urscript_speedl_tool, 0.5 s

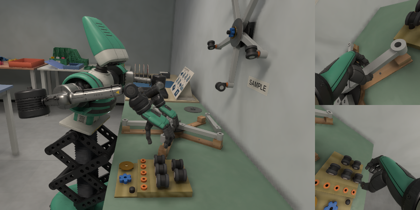R 25 383 733, 1 100 0, 100 -1 -7, 44, tips 15 17 124, 21 76 126, 4 76 125, -13 77 122, -27 79 109. L 88 488 1080, 1 100 3, -96 0 27, 25, tips 14 -27 125, 21 -67 125, 4 -67 126, -13 -67 121, -29 -63 109. Base. Camera 590, 2 31 95, 100 -6 0

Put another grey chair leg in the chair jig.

speedl(in_tool([0.000, 0.000, 0.000, 0.00, 0.00, 0.00]), a=5) # right
rq_move(137) # right
set_thumb([0.000, 0.000, 0.000]) # right
set_index([0.000, 0.000, 0.000]) # right
set_middle([0.000, 0.000, 0.000]) # right
set_ring([0.000, 0.000, 0.000]) # right
set_little([0.000, 0.000, 0.000]) # right
speedl(in_tool([0.001, 0.001, 0.032, -0.02, -0.03, 0.02]), a=5) # left
rq_move(229) # left
set_thumb([0.000, 0.000, 0.000]) # left
set_index([0.000, 0.000, 0.000]) # left
set_middle([0.000, 0.000, 0.000]) # left
set_ring([0.000, 0.000, 0.000]) # left
set_little([0.000, 0.000, 0.000]) # left
set_base([0.000, 0.000, 0.000])
